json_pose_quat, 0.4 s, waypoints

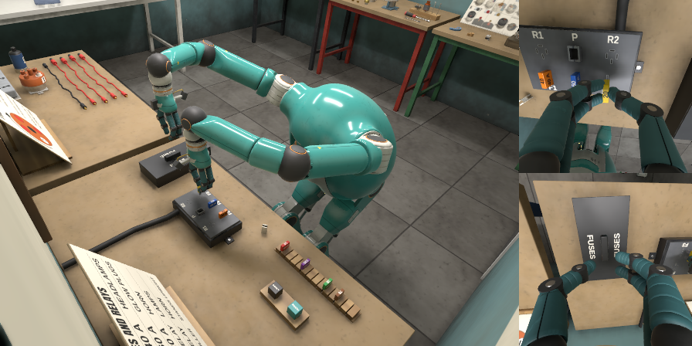R 562 -254 952, -1 8 -100, -17 98 8, 27, tips 0 -23 146, 12 22 147, -12 22 147. L 564 -24 888, -1 8 -100, 13 -99 -8, 2, tips 0 11 144, 12 -9 146, -12 -9 146. Base. Camera 906 717 1641, -46 -60 -65, -82 57 6
{"right": {"position": [0.562, -0.254, 0.952], "rotation": [0.000, 0.085, -0.996, -0.039], "gripper": 0.027, "thumb": [0.000, -0.023, 0.146], "index": [0.012, 0.022, 0.147], "middle": [-0.012, 0.022, 0.147]}, "left": {"position": [0.564, -0.024, 0.888], "rotation": [0.038, -0.997, -0.066, 0.001], "gripper": 0.002, "thumb": [0.000, 0.011, 0.144], "index": [0.012, -0.009, 0.146], "middle": [-0.012, -0.009, 0.146]}, "base": [0.000, 0.000, 0.000]}

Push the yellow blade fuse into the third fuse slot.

{"left": {"position": [0.564, -0.023, 0.878], "rotation": [0.038, -0.998, -0.057, 0.001], "gripper": 0.000, "thumb": [0.000, -0.017, 0.127], "index": [0.012, 0.012, 0.135], "middle": [-0.012, 0.014, 0.134]}}
